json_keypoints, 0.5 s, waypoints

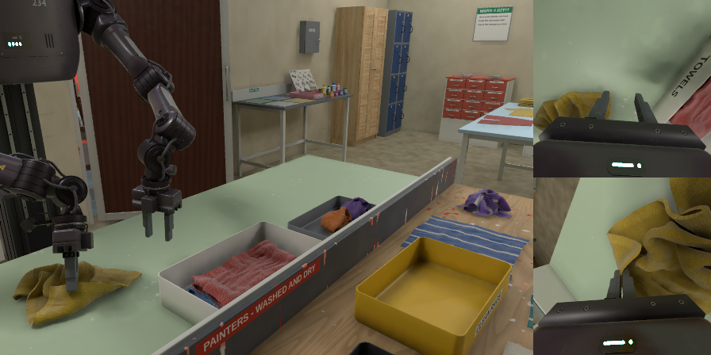R 497 -151 59, 37 -29 -88, -71 53 -47, 3. L 514 71 105, -6 -1 -100, 93 37 -5, 46. Base. Camera 1314 -481 562, -60 74 -31, 78 63 0
{"right": {"points": [452.9, -116.5, 164.5, 505.7, -156.9, 63.9, 489.3, -144.7, 53.1]}, "left": {"points": [520.5, 72.0, 225.0, 544.3, 83.2, 103.4, 483.5, 58.6, 107.0]}, "base": [0.0, 0.0, 0.000]}

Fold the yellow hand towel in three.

{"right": {"points": [468.2, -142.1, 178.4, 513.6, -162.4, 68.5, 493.6, -153.5, 61.0]}, "left": {"points": [507.2, 42.4, 203.1, 533.7, 53.4, 82.1, 472.9, 28.5, 84.4]}, "base": [0.4, 0.6, 0.000]}
